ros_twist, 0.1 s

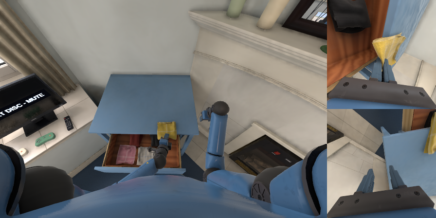R 489 -276 287, 27 0 -96, 0 100 0, 44. L 411 -24 182, 83 -21 -52, 53 0 85, 8. Base. Head 0 56. Camera 101 0 987, 56 0 -83, 0 -100 0

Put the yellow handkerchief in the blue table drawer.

right_twist: {linear: {x: 0.000, y: 0.000, z: 0.000}, angular: {x: 0.00, y: 0.00, z: 0.00}}
right_gripper: {position: 0.044}
left_twist: {linear: {x: -0.010, y: 0.000, z: -0.002}, angular: {x: 0.00, y: 0.00, z: 0.00}}
left_gripper: {position: 0.005}
cmd_vel: {linear: {x: 0.000, y: 0.000}, angular: {z: 0.00}}
head: {pan: 0.00, tilt: 0.00}
